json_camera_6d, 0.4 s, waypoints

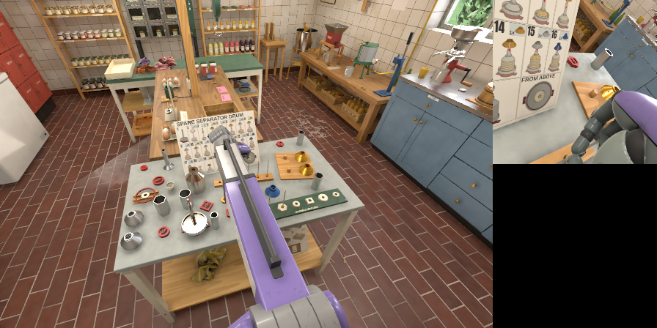R -34 -17 1038, 0 74 67, 71 -47 52, 0, tips 18 39 104, 20 54 103, 7 33 72, -8 29 66, -17 31 58. Base. Camera 833, 0 -74 -67
{"arm": {"position": [-0.034, -0.017, 1.038], "rotation": [-0.702, -0.478, 0.528, 0.712, -0.471, 0.521], "gripper": 0.000, "thumb": [0.018, 0.039, 0.104], "index": [0.020, 0.054, 0.103], "middle": [0.007, 0.033, 0.072], "ring": [-0.008, 0.029, 0.066], "little": [-0.017, 0.031, 0.058]}, "base": [0.000, 0.000, 0.000]}

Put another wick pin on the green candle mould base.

{"arm": {"position": [0.007, -0.016, 1.006], "rotation": [-0.612, -0.530, 0.587, 0.790, -0.411, 0.454], "gripper": 0.000, "thumb": [0.019, 0.043, 0.102], "index": [0.020, 0.050, 0.101], "middle": [0.007, 0.033, 0.072], "ring": [-0.008, 0.029, 0.064], "little": [-0.016, 0.031, 0.060]}, "base": [0.000, 0.000, 0.000]}
